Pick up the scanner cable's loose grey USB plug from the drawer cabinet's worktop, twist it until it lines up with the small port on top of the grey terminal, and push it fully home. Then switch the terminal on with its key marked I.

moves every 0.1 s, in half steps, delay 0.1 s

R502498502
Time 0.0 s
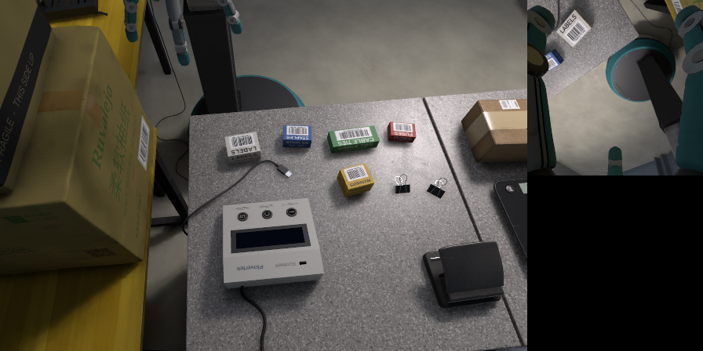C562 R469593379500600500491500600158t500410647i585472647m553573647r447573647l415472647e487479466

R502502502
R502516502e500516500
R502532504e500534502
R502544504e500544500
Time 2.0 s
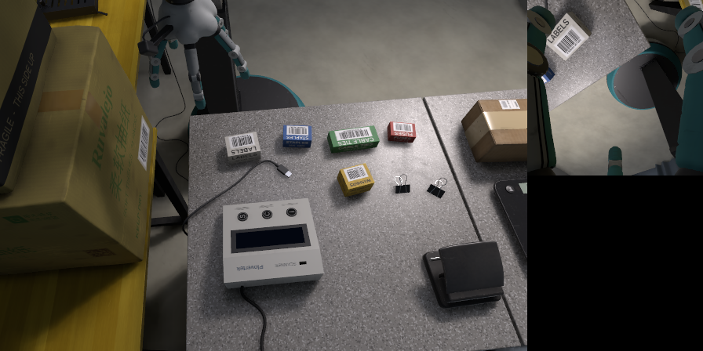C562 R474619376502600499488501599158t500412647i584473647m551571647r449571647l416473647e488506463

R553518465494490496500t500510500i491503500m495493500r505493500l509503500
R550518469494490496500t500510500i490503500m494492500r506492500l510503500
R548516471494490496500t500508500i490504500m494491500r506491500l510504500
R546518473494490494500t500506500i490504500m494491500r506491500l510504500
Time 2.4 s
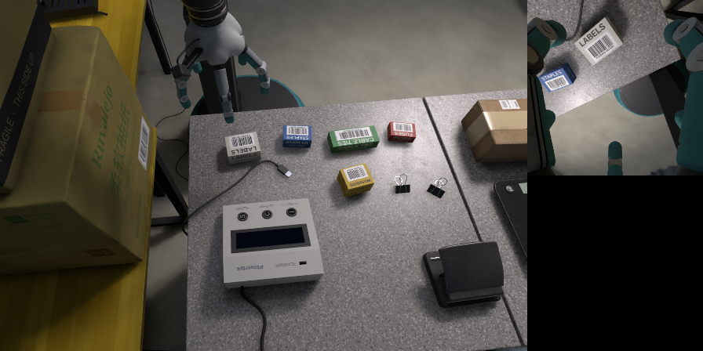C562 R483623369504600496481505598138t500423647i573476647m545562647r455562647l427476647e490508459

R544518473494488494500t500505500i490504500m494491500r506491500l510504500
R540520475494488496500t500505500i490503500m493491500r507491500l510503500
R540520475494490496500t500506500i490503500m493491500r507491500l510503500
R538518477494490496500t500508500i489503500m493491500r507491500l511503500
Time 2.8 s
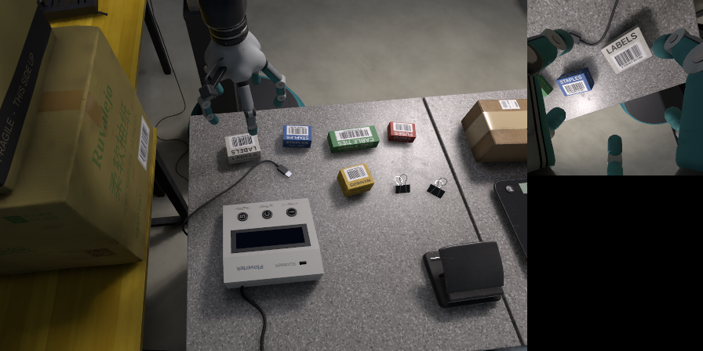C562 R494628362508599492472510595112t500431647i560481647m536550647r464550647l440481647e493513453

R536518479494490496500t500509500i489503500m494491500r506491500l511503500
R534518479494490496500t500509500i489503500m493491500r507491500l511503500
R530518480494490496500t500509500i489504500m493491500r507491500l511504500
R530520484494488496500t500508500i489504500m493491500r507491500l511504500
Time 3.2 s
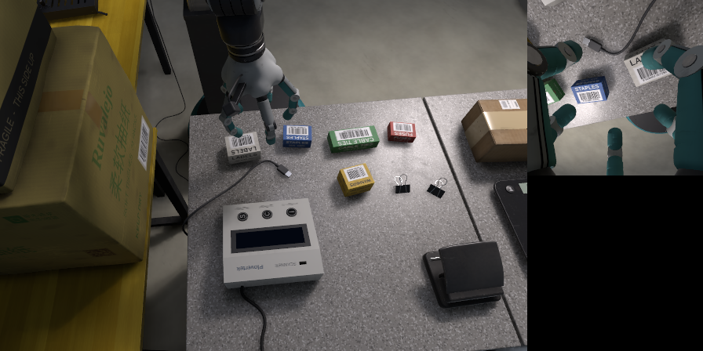C562 R501633356512599489465514593087t500442647i547485647m529540647r471539647l453485647e495516449

R528520484494488496500t500509500i489504500m493490500r507490500l511504500
R526520486492490496500t500510500i489504500m493490500r507490500l511504500
R524520486492490496500t500511500i489503500m496494500r504494500l511503500
R522520488494490496500t500511499i494502499m497495499r503495499l506502499
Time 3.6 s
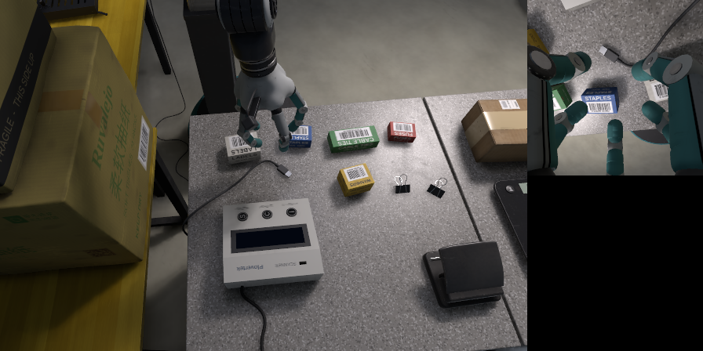C562 R507637352515598486457520588062t500455647i534489647m521529647r479529647l466489647e496519446

R520520490494490496500t500511499i496501499m497496499r503496499l504501499
R520518490492490496500t500511500
R518518492492490496500t500506499i490503497m494492497r506492497l510503497
R516518492494490498500t500499500i499500500m500499500r501500500l501500500
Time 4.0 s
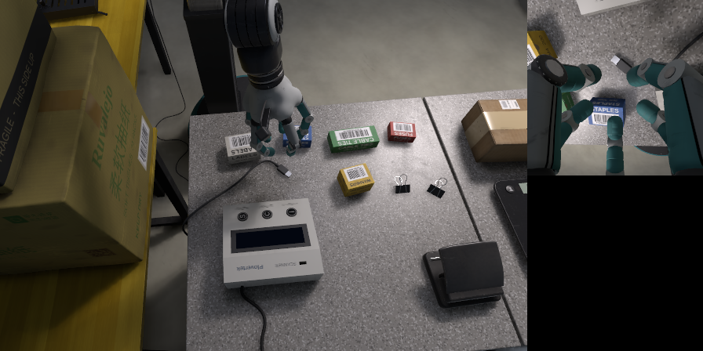C562 R511642350519596482452525584045t500467646i528491646m518524646r482524646l472491646e497522444

R514520492494490498500t500501500m501501501r499501501
R514520494492490498500t500507498i494502498m496495498r504495498l506502498
R512518496492490498500t500517494i481506491m488484491r512483491l519506491
R510518496494490496500t500500501i503499501m501502501r499502501l497499501
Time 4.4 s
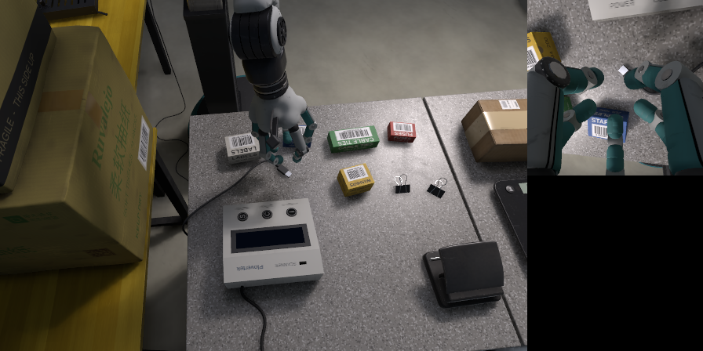C562 R514647348522595479445530578030t500474644i520493643m513518643r487518643l480493643e498524442

R508520496494490496500
R506518498492490498500
R506516498492490498500
R506518500492490498500
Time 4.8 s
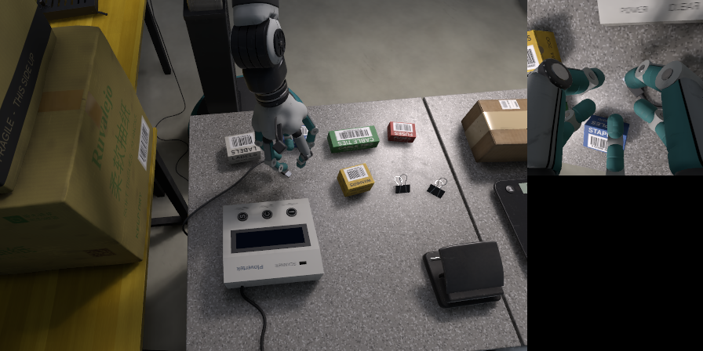C562 R515651346526594476440535572044t500469647i529490646m518524647r483524647l471490646e497527440

R504518500492490498500
R502516500492490498500
R502514500492490498500
R502514502492490498500
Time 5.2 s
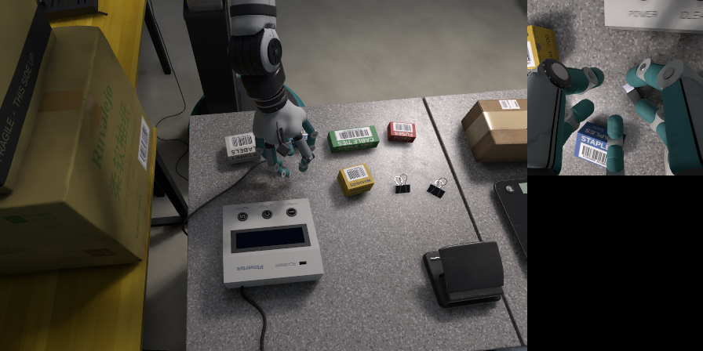C562 R516655346529592473435539565045t500469647i530490647m518525647r482525647l470490647e497529438

R500512504492490498500
R500506502
hold
hold
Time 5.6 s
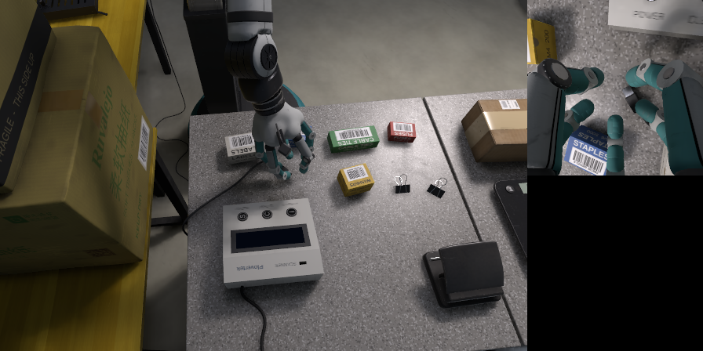C562 R516657346531591471433542561045t500469647i530490647m518525647r482525647l470490647e496529438

hold
hold
hold
R502496504
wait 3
R498510502500500498500
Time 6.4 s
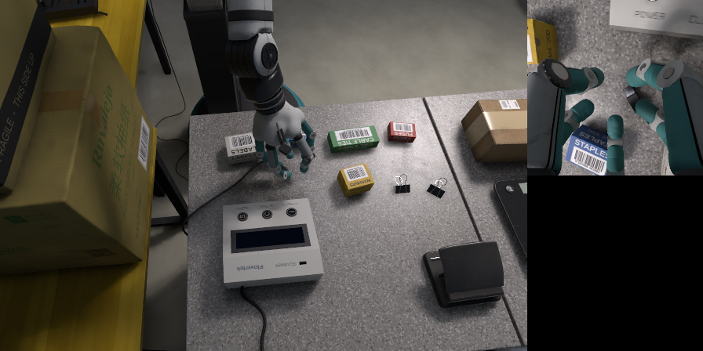C562 R516656346531591471433542561045t500469647i530490647m518525647r482525647l470490647e496529438

R494520504
R490526502
R490522502
R494514502
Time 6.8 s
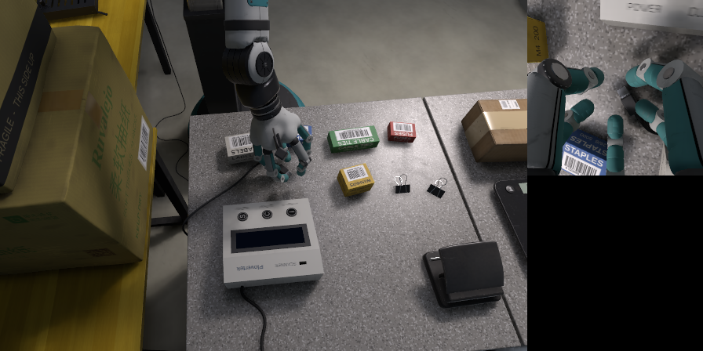C562 R515661346532590471433543561045t500469647i530490647m518525647r482525647l470490647e495531436

hold
hold
hold
R502500502
R502504502
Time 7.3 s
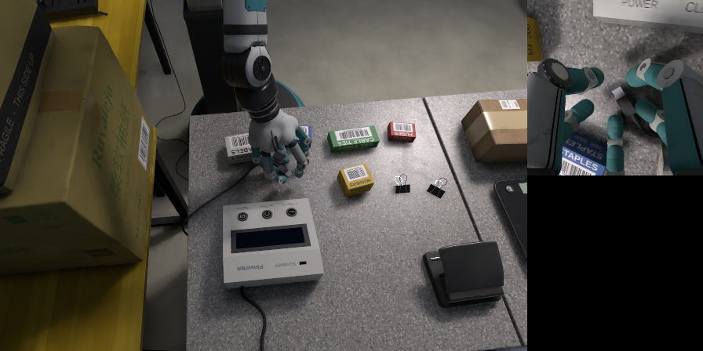C562 R514662346532590471433543561045t500469647i530490647m518525647r482525647l470490647e495532435

R502506502
R502506502
R500506502r499500500
R500498502
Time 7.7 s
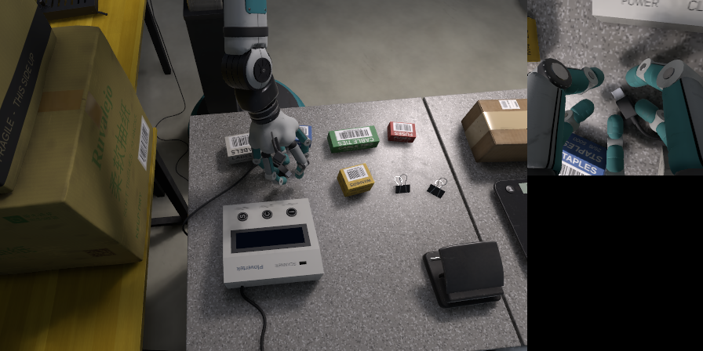C562 R514663346531590471433543561044t500469647i530490647m518524646r482524646l470490647e495533435

hold
R502498502r500501500
Rr500501500
hold
Rm501501500
Rt500501500m499500500l501500500
Rt500503500i497501500m498498500r502498500l503501500
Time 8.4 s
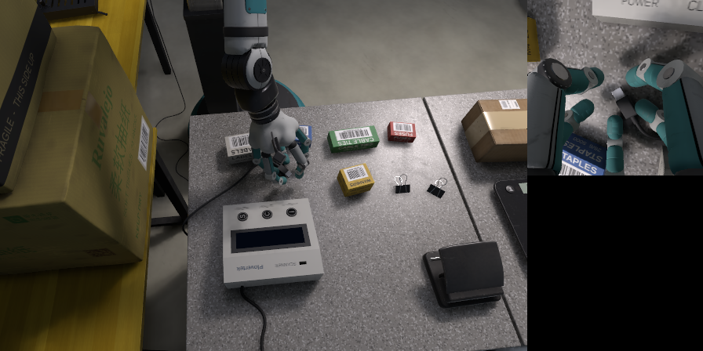C562 R514663346532590471433543561045t500469647i530490647m518524646r482525646l470490647e495533435

R500500502t500506498i493502498m496494498r504495498l507502498
Rt500513494i482506492m489485492r511485492l517506492
Rt500519491i475508487m485479487r515479487l524508487
Rt500496502i505499502m503505502r497504502l495499502
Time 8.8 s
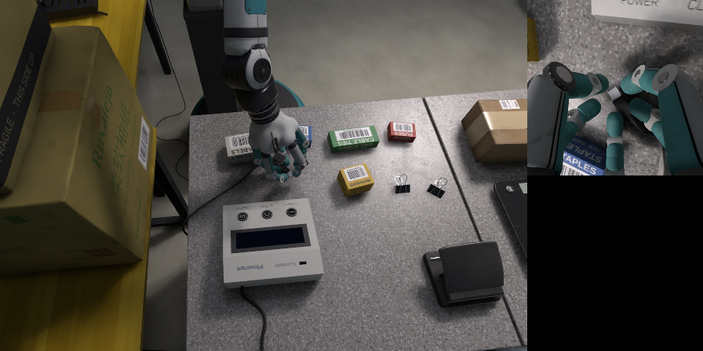C562 R514664346532590471433543561019t500483641i514495640m513511642r487513642l486495640e495533435

R502500502i513496507m505512506r496511506l488496507
Rm506515507r495514507
Rm503508503r498506503
R500500502r500502501
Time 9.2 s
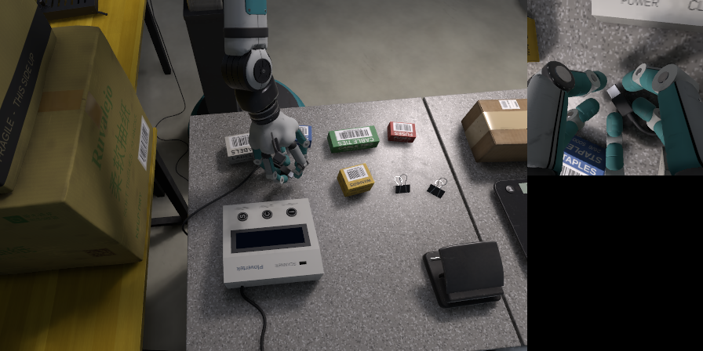C562 R514663346532590471433543561039t500472646i526492647m517522647r484522647l475492647e495533435

Rr500502500l499500500
hold
Rm500503501
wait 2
Rt500502500i497501500m499499500r501499500l502501500
Rt500504499i494502498m497496498r503496498l505502498
R502502504t500512495i482506492m489486492r511485492l517505492
Rt500520489i473509483m483477483r517477483l527509483
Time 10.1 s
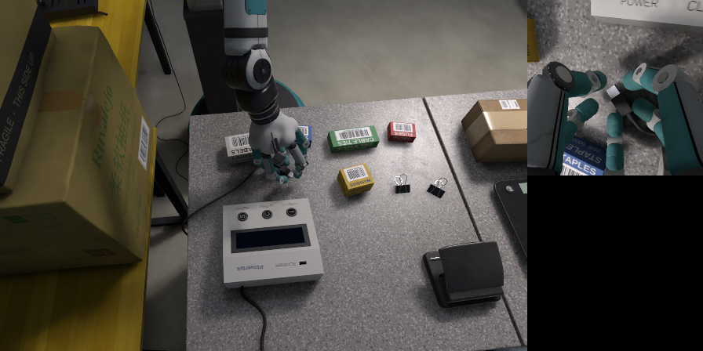C562 R514664346531590471433543561034t500475646i522493646m515520646r485520646l477493646e495534435

Rt500517490m484480484r516480484l523507485
R500498502t500491505i514496507m502509505r498509505l487496507
Ri519495510m505512507r498512506
Ri516496508m504512506r497513506
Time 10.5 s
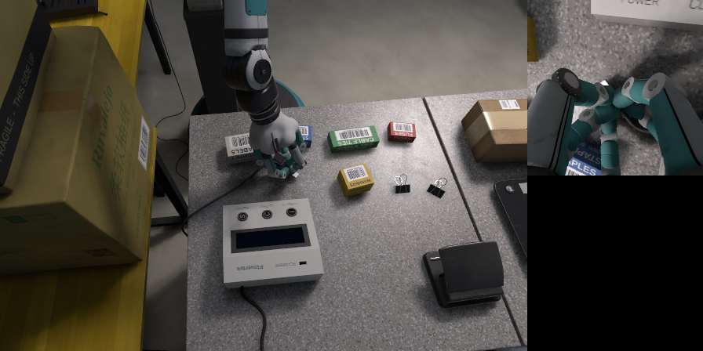C562 R514664346532590471433543561020t500483643i513495642m514512643r485512644l490497640e495534435

Ri506498503m501508503r500510504l492497504
R500500502m499503501r501505501
Ri499500500r502504501
Rm499501500
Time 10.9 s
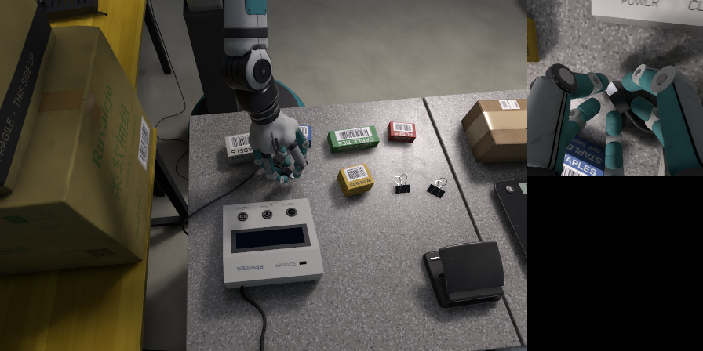C562 R514664346532590471433543561033t500476646i524492647m515520647r484519647l477493647e495534435

Rr502504501
Rm499502500
Rm498502500
hold
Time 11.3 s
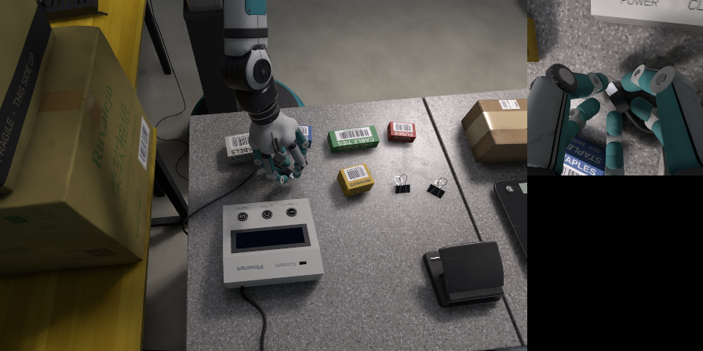C562 R514664346532590471433543561033t500475646i523492647m515520647r485519647l477493647e495534435

Rr502504501
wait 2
R502498502
R502494502r503504500
R500490504
R500482504m498500500r502502500
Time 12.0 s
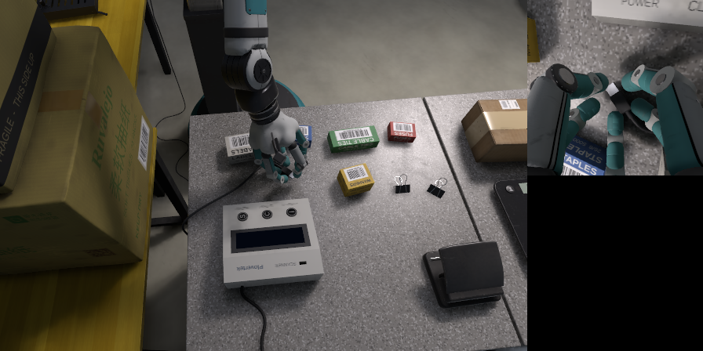C562 R514663346532590471433543561035t500475646i523492647m515521647r486522647l477492647e495533435

R496472504m497499500
R494466506r502499499
R492464508m497498499r502498499
R490468508502498502500r502497499
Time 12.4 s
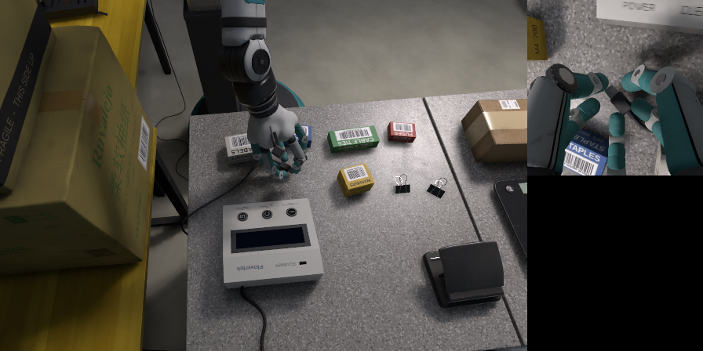C562 R513658347532590471433543561036t500475646i523492647m515521648r486523647l477492647e494528438

R480480514r502497499
R472490520500496500500r502497499
R468494523m497498498
R468494523500496500500r502498499
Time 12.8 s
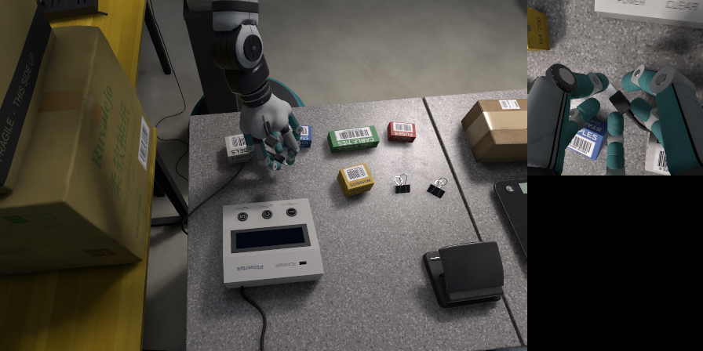C562 R508654350532591472432542560034t500475646i523492647m514520647r485521647l477492647e492525441

R468494523500494500500r503498499
R472498520m498499499
R484504512500498500500
R496510506r503498499
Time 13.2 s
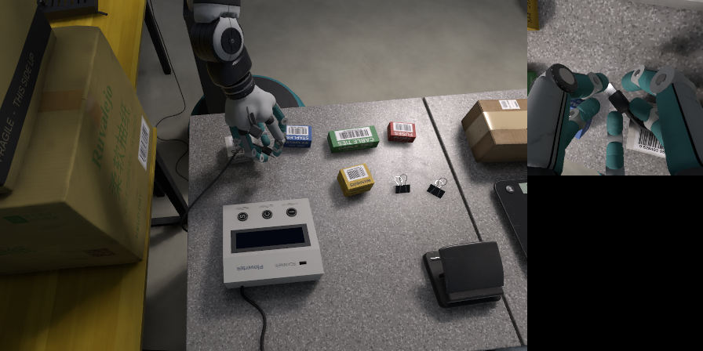C562 R502653354533591473430542558032t500475646i523492647m514519646r485520647l477492647e489524442

R502510502m498500500
R502508502
R502506502m497501500
R502506502
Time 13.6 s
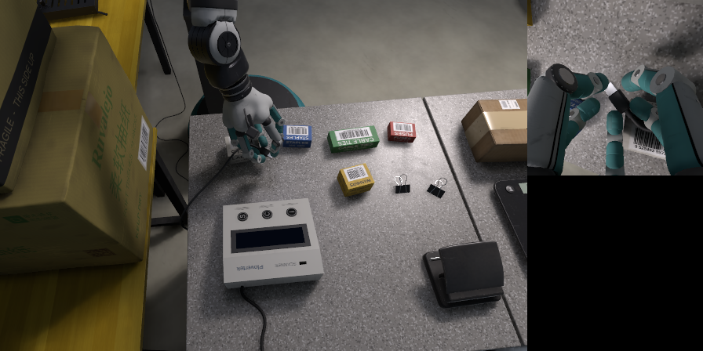C562 R502656354533591473430542558031t500475646i523492647m515518646r486518646l477492647e488525441

R502508502r502501499
R502508502m497502500
Rm497503500
R504504502r502503500
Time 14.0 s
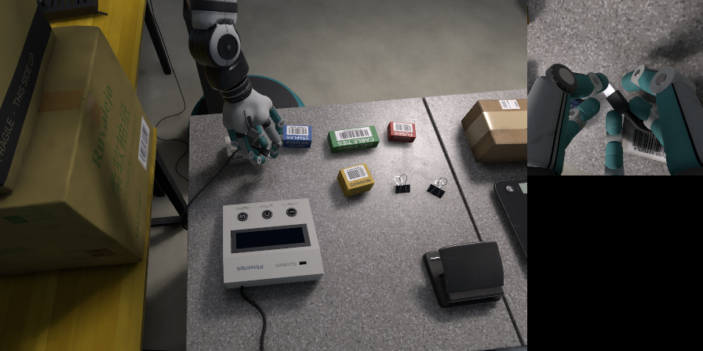C562 R502657354533591473430542558030t500475646i523492647m514518646r486517645l477492647e488526441

R504506502m497504501
Rm497505501r503503501
R502504504r503503501
Rm498506501r503503501
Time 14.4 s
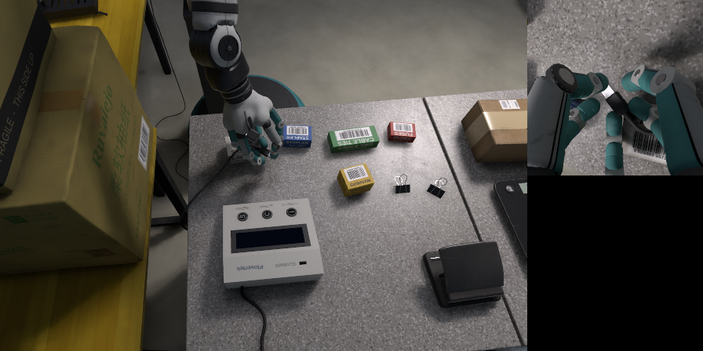C562 R502657354532591473430542558031t500475646i523492647m514517645r485519646l477492647e489526441

hold
Rm498507502
Rr503502501
Rm498508503
R502504504502500502500
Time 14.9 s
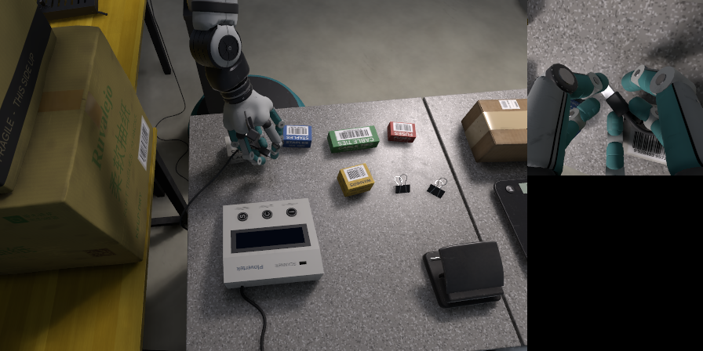C562 R502657354532591473430542557032t500475646i523492647m514517646r485520647l477492647e489526441

R504504504508498508500m498509503
R506506502512498514500
R506506502514498516500m498509502
R506506502514498518500m498509502r503501499
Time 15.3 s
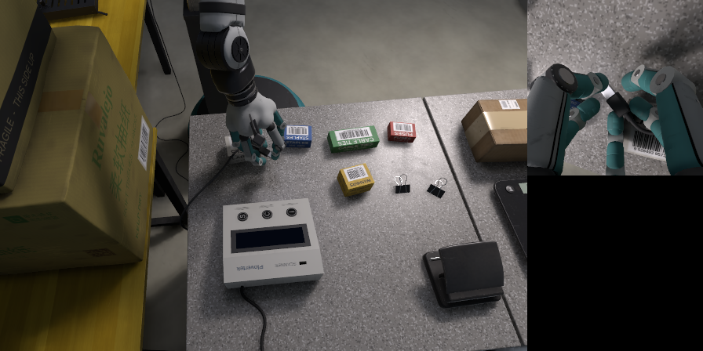C562 R502657354525595481426531559033t500475646i523492647m515519647r486521647l477492647e491527439

R504506502514498518500
R504504502516498518500m497508501r503500499
R504504502516500518500
R502504502512500518500
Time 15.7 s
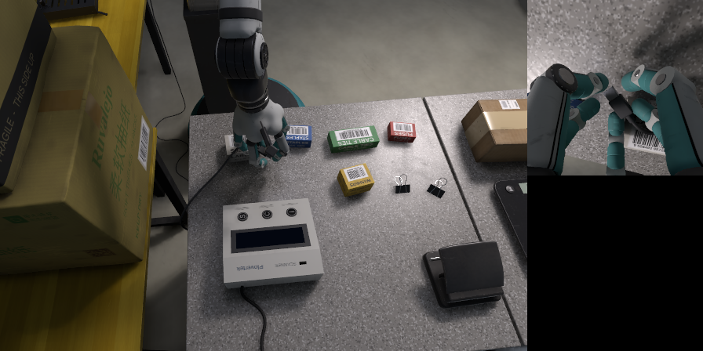C562 R503658354512599492422514561035t500475646i523492647m515523648r486521647l477492647e495530437

R502502502m497504500r502499499
R500502502502500504500m496503500
R500500502m496501500r502498499
hold
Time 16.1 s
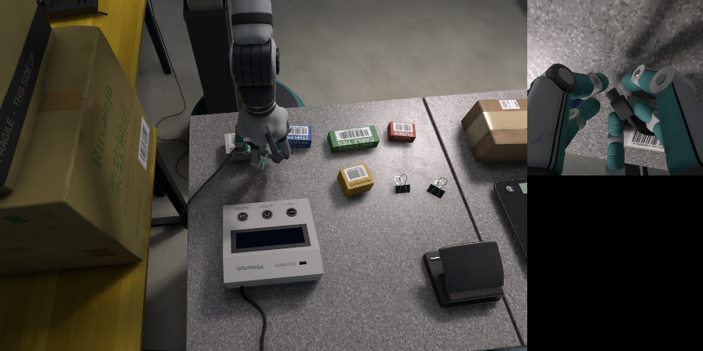C562 R503659354507600495421509561036t500475646i523492647m515524648r486521647l477492647e497532436

R502500502502500502500m497500499
R502502502506502508500m497499499
R502502500508504514500m497499499
Rm496499499r502499500
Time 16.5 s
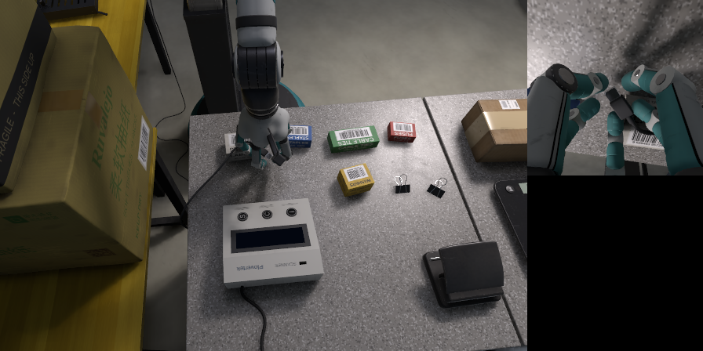C562 R503659354503600498421503562035t500475646i523492647m515523647r486520646l477492647e498533435

Rm496498499
R500498502500500500500
Rm497497499r502498499
Rm497497498
